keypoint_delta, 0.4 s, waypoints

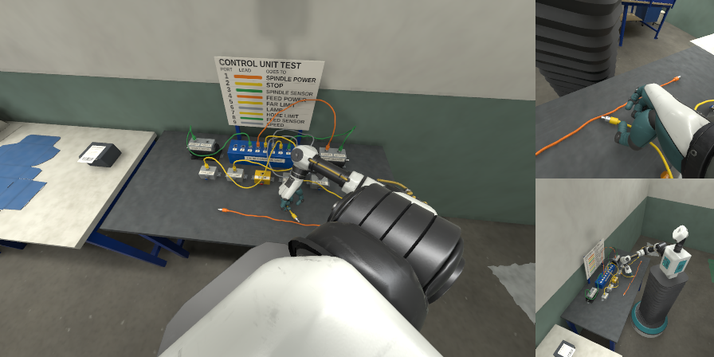R 105 671 321, 24 91 -33, -87 5 -49, 13, tips 17 27 106, 17 67 108, 6 43 74, -10 41 66, -21 39 60. Base. Head -39 55. Camera 730, 0 82 57, 100 0 0

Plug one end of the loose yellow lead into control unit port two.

R499530500505499502497499497t500500500i500500499m500500500r500500499l500500500 B500500500
